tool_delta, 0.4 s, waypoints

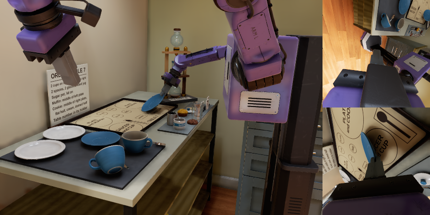R 18 367 1629, -48 87 -15, 83 50 26, 3. L -172 97 553, 15 85 51, 35 -53 77, 0. Base. Camera 464, 1 26 96, 100 -2 0

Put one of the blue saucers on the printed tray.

R501550532500500500497 L500500500500500500501
